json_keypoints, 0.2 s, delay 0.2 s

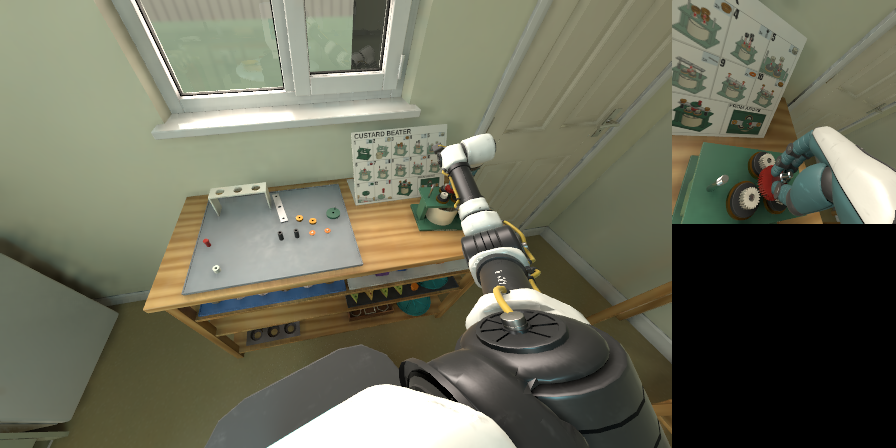R 474 -706 1028, -3 -5 -100, 61 -79 2, 3, tips 15 37 124, 24 55 125, 7 56 125, -10 43 56, -22 42 51. Base. Head -25 48. Camera 64 -40 1542, 60 -28 -75, -42 -91 0
{"arm": {"points": [477.2, -700.1, 1148.0, 466.8, -696.5, 1028.0, 480.8, -714.6, 1028.4], "thumb": [15.0, 37.3, 123.9], "index": [24.3, 54.8, 125.3], "middle": [6.9, 55.7, 125.1], "ring": [-10.3, 42.8, 55.7], "little": [-22.0, 42.2, 50.6]}, "base": [0.0, 0.0, 0.000], "head": [-0.438, 0.836]}

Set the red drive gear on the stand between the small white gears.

{"arm": {"points": [477.4, -699.6, 1138.4, 468.0, -697.2, 1018.4, 480.2, -713.0, 1018.7], "thumb": [14.4, 50.0, 119.3], "index": [22.5, 48.6, 123.2], "middle": [5.7, 47.8, 121.7], "ring": [-10.6, 43.1, 55.7], "little": [-21.5, 41.8, 50.7]}, "base": [-0.1, -0.1, 0.000]}
